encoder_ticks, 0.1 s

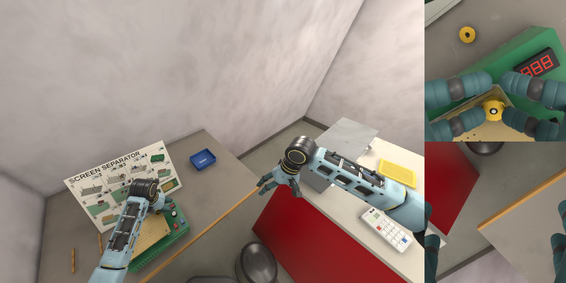R joints 47 61 -56 116 70 -94 -42, 418 -257 255, 0 0 -100, 0 100 0, 112, tips 19 -66 131, 19 66 131, -19 66 131, -19 -66 131. L joints -4 7 -4 106 6 -96 99, 404 243 100, 10 2 -100, 5 -100 -1, 5, tips 18 11 107, 19 -10 106, -19 -16 109, -19 14 108. Torso joints 921. Base. Head 0 43. Camera 135 0 776, 73 0 -68, 0 -100 0
2579,2742,1413,3364,2847,981,1567,112,19,-66,131,19,66,131,-19,66,131,-19,-66,131,2003,2133,1997,3257,2112,953,3175,5,18,11,107,19,-10,106,-19,-16,109,-19,14,108,921,0,0,2048,2048,2538

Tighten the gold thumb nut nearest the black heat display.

2580,2742,1413,3364,2847,981,1567,112,19,-66,131,19,66,131,-19,66,131,-19,-66,131,2015,2230,1936,3255,2238,971,2888,9,18,13,109,19,-13,109,-19,-13,109,-19,13,109,921,0,0,2048,2048,2538
